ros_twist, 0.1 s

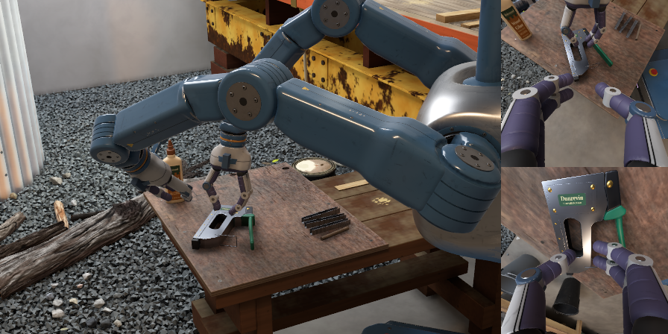R 620 -159 70, 10 17 -98, -99 -9 -11, 23, tips 0 -20 146, 12 19 147, -12 19 146. L 650 6 174, -16 -66 -74, -97 22 1, 29, tips 0 24 146, 12 -23 147, -12 -23 147. Camera 13 1125 785, 36 -84 -40, -93 -37 -4

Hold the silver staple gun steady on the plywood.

right_twist: {linear: {x: 0.001, y: 0.004, z: -0.004}, angular: {x: 0.00, y: 0.00, z: 0.00}}
right_gripper: {position: 0.023}
right_thumb: {thumb_x: 0.000, thumb_y: 0.000, thumb_z: 0.000}
right_index: {index_x: 0.000, index_y: 0.000, index_z: 0.000}
right_middle: {middle_x: 0.000, middle_y: 0.000, middle_z: 0.000}
left_twist: {linear: {x: 0.000, y: -0.001, z: -0.075}, angular: {x: 0.00, y: 0.00, z: 0.00}}
left_gripper: {position: 0.030}
left_thumb: {thumb_x: 0.000, thumb_y: 0.000, thumb_z: 0.000}
left_index: {index_x: 0.000, index_y: 0.000, index_z: 0.000}
left_middle: {middle_x: 0.000, middle_y: 0.000, middle_z: 0.000}
